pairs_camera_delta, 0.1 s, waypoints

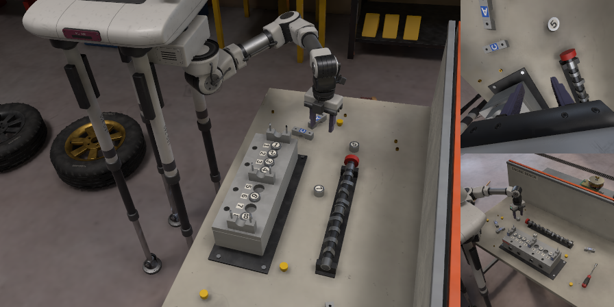R 300 -93 1539, 10 73 68, 82 33 -47, 54. Base. Camera 1997, -11 -73 -68

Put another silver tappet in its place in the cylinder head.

position x=+65 y=+8 z=+39 rotation rx=+0.2 ry=+0.6 rz=+0.0 | base forward=+0 left=+0 turn_left=+0.0
